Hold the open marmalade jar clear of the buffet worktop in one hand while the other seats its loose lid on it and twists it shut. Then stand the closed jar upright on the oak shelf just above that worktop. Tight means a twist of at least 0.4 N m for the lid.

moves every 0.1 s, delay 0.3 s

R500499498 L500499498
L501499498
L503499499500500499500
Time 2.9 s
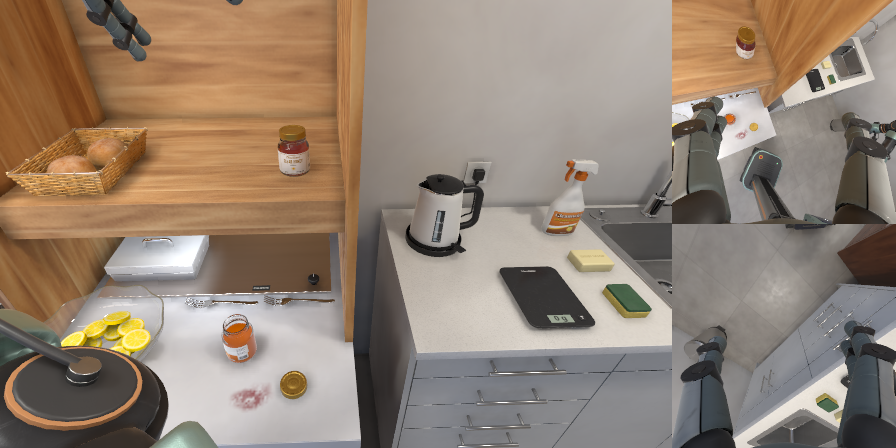C536 R647628297500600500427500568126t500425646i512574647m488574647e596597242 L459515358549573547587464466126t500575645i512426647m488426647e391534301

L508500500500499498500
L513501503499499497500
L518502505499498496500
L523503506498498494500
L527504506497498492500
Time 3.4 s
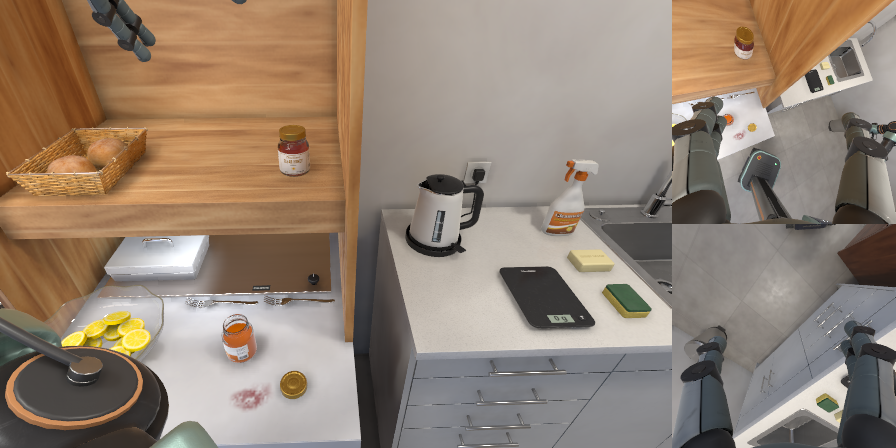C536 R647628296500600500427500568126t500425646i512574647m488574647e596597242 L461515358550573548586463466126t500575645i512426647m488426647e391534301

L532506507497498491500
L536507508496497489500
L539509508494497488500
L542511506493497487500
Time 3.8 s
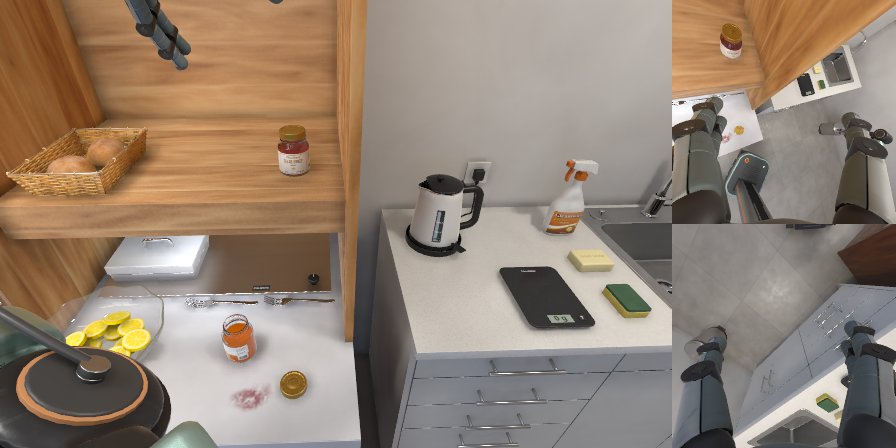C536 R647628297500600500427500568126t500425646i512574647m488574647e596597242 L471517362554570546584455470126t500575645i512426647m488426647e392532303

L544513504492497486500
L546515503490498484500
L547517501489498483500
L547519499487497483500
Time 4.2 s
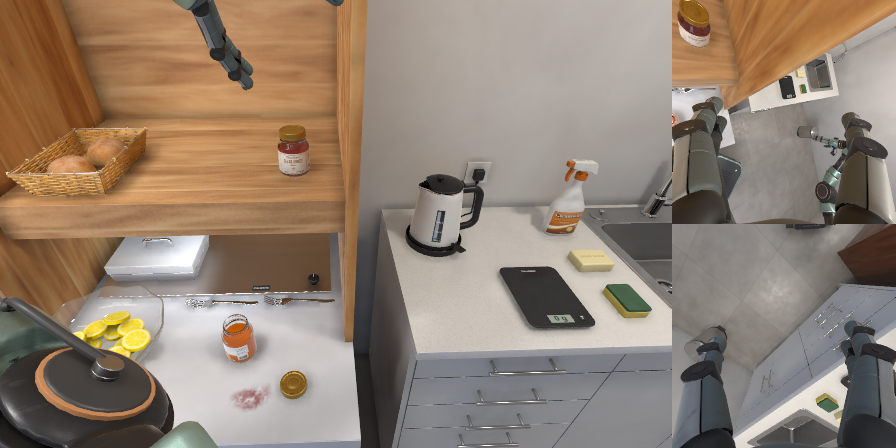C536 R647628296500600500427500568126t500425646i512574647m488574647e596597242 L488521366564564543576439478126t500575645i512426647m488426647e395529306

L544520496485497483500
L542521493483497482500
L540521491481497481500
L538522489480497481500
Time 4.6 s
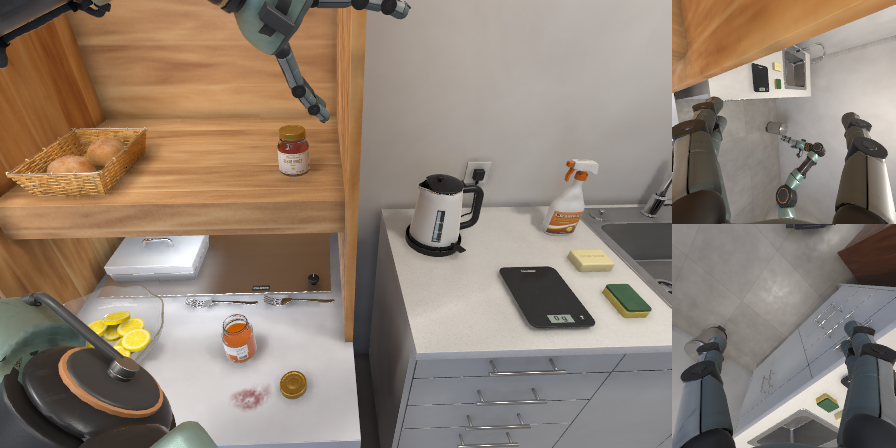C536 R647628296500600500427500568126t500425646i512574647m488574647e596597241 L509529367576554536559420494126t500575645i512426647m488426647e399528312

L534522488479498481500
L530521487477498481500
L526520486476497482500
L521519485476497483500
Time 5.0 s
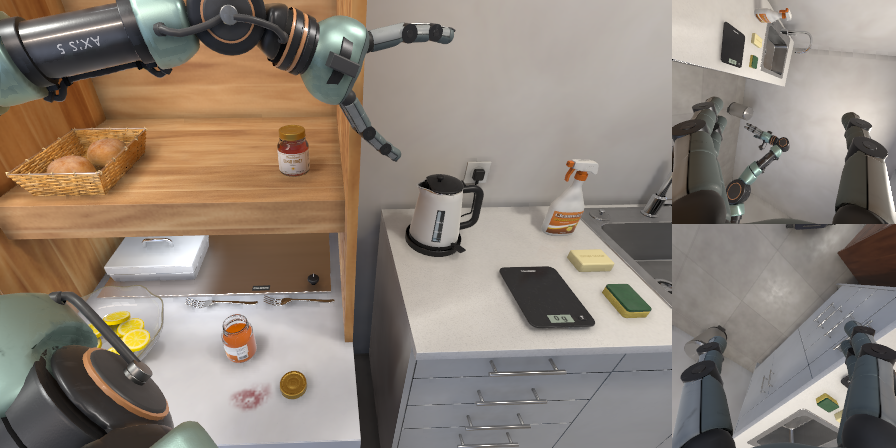C536 R647628296500600500427500568126t500425646i512574647m488574647e596597241 L527538364588540526535409521126t500575645i512426647m488426647e403528317

L516517485476497483500
L512516486476497484500
L508515488477497485500
L505513489478497485500
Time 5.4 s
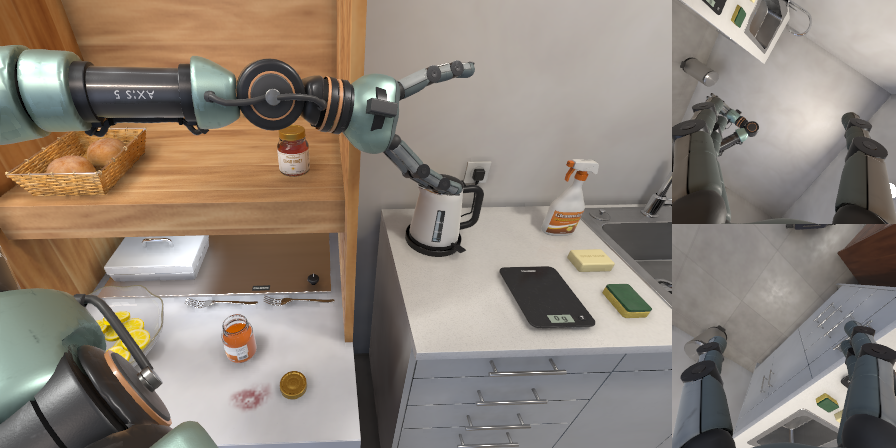C536 R647628296500600500427500568126t500425646i512574647m488574647e596597241 L540547359596523519509417554126t500575645i512426647m488426647e408529323

L503511490479497486500
L501510490480497487500
L499509491481497489500
L497508493483498490500
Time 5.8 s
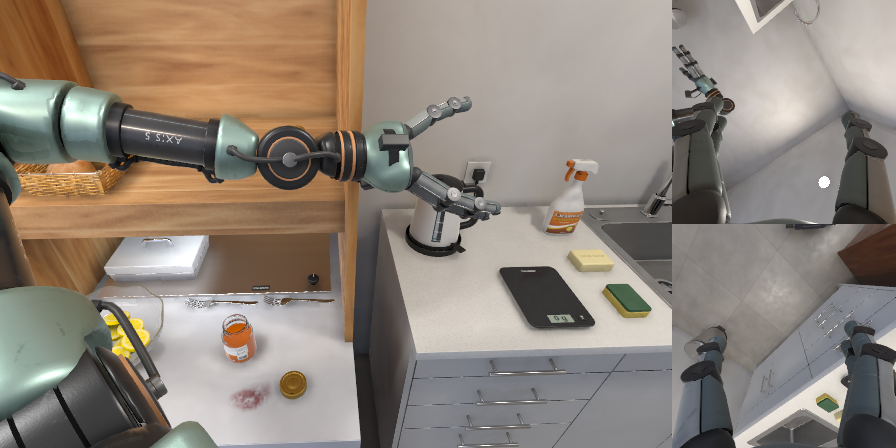C536 R647628296500600500427500568126t500425646i512574647m488574647e596597241 L544554355598506518489441580126t500575645i512426647m488426647e411532327

L496507494486498491500
L495505496488498492500
L496504496490498494500
L496502497493498496500
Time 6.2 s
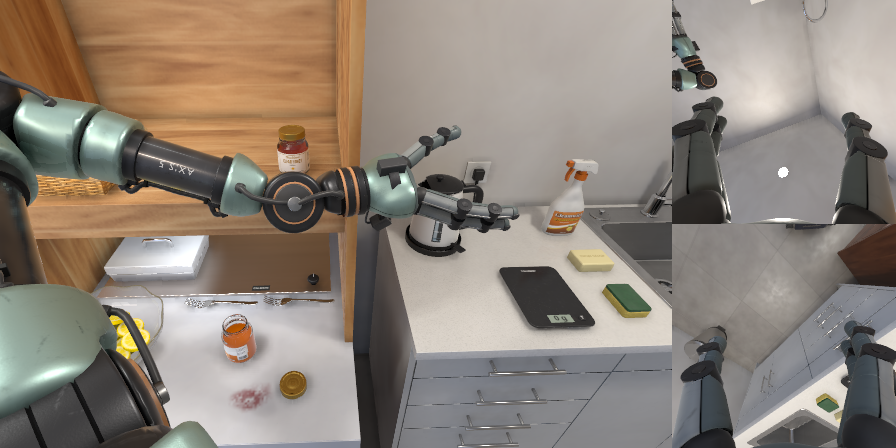C536 R647628296500600500427500568126t500425646i512574647m488574647e596597241 L545558352597495522477470592126t500575645i512426647m488426647e413534330

L497501497495499497500
hold
hold
L498499498500500500500
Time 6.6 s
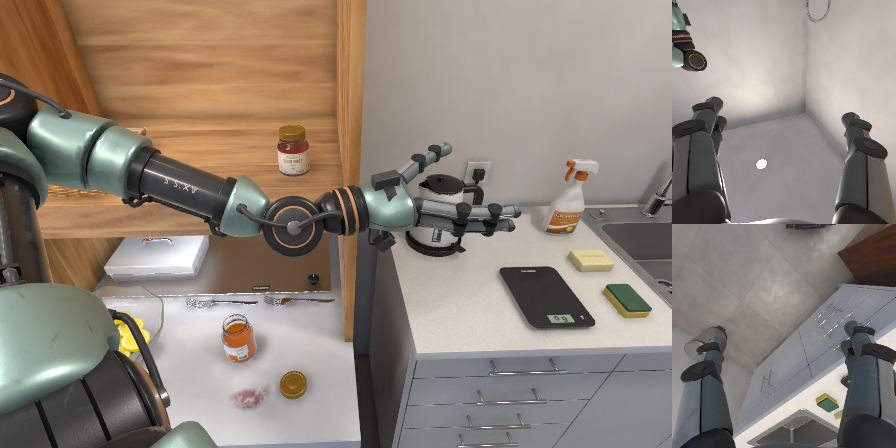C536 R647628296500600500427500568126t500425646i512574647m488574647e596597241 L544560352596489527472487595126t500575645i512426647m488426647e414536332

hold
hold
L498499498
L498501498
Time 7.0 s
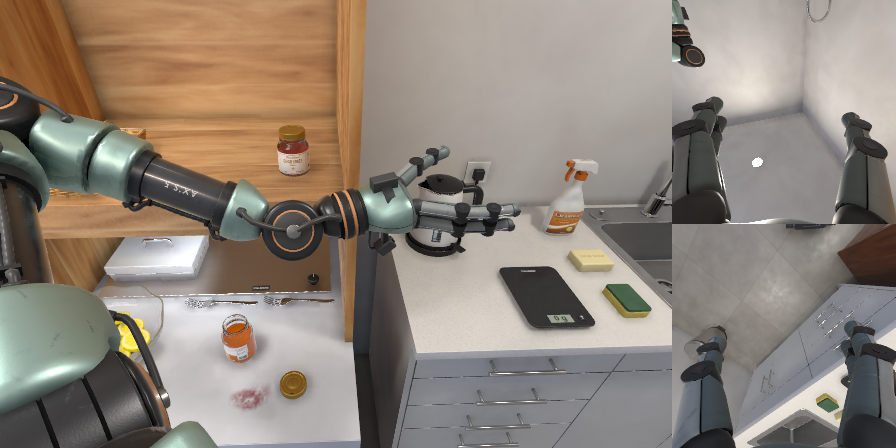C536 R647628296500600500427500568126t500425646i512574647m488574647e596597241 L543560351596488527472490595126t500575645i512426647m488426647e414537332

L496504499500499499500
L495507500
L494509501499498499500
L493512501499498499500
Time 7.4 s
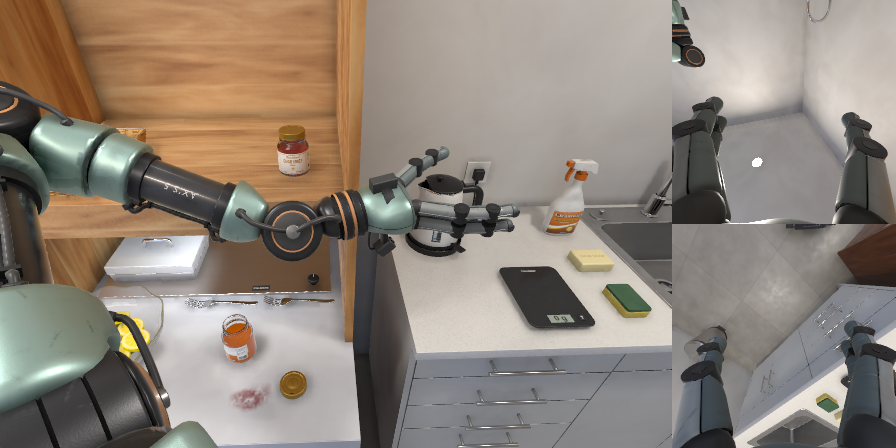C536 R647628296500600500427500568126t500425646i512574647m488574647e596597241 L543561351596488527472490595126t500575645i512426647m488426647e414537332

L492515501499498499500
L491517501499497498500
L490518501499496498500e490533495
L489520500499496499500e489542493
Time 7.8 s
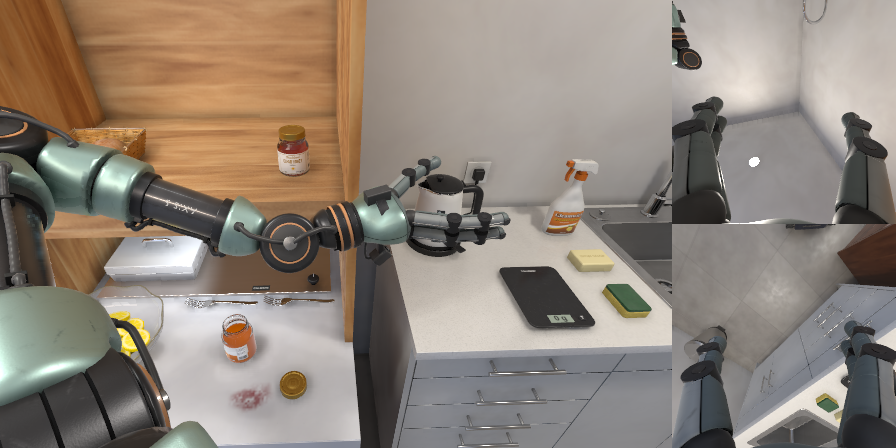C536 R647628296500600500427500568126t500425646i512574647m488574647e596597241 L541565353595487530469491595126t500575645i512426647m488426647e411546333

L488522500499495499500e488542488
L487523500499495499500e489542485
L487524499498494499500e490543481
L486525498498493500500e491543478
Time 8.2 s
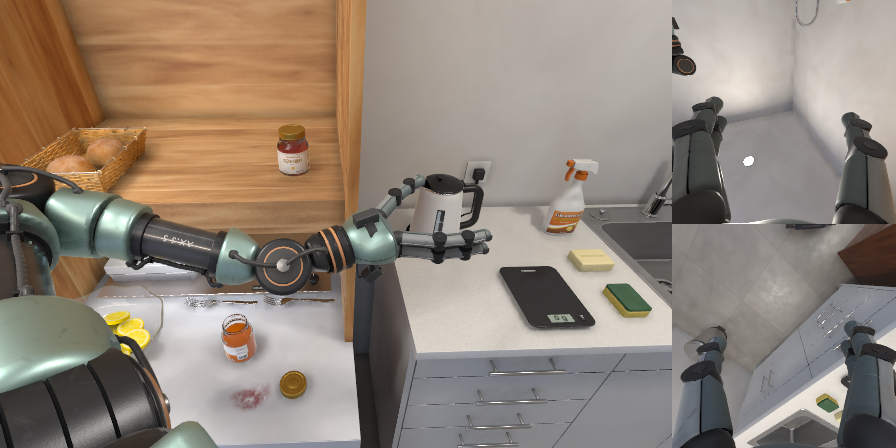C536 R647628296500600500427500568126t500425646i512574647m488574647e596597241 L538574354592485535464494593126t500575645i512426647m488426647e407561331

L486525497499493500500e492541474
L486524497499493500500e493539471
L486524496499493501500
L486524495499493501500
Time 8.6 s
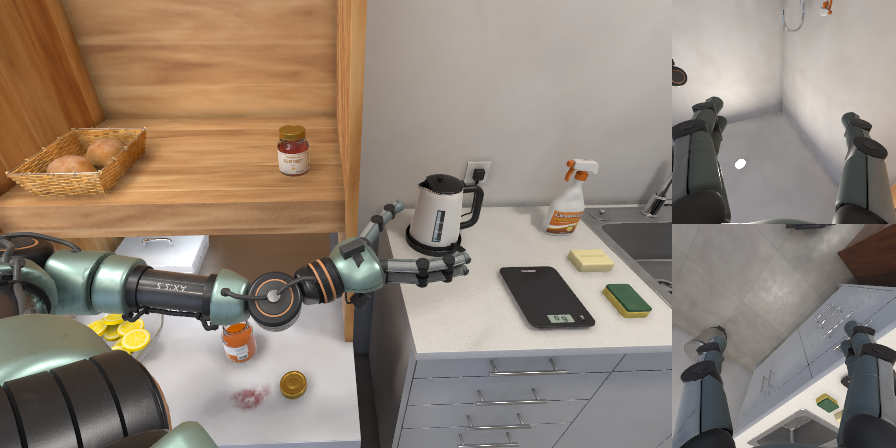C536 R647628296500600500427500568126t500425646i512574647m488574647e596597241 L533585355589485544455496589126t500575645i512426647m488426647e403580323

L487522495499493501500
L487520495499493502500
L488519495498493502500
L489516495499494502500
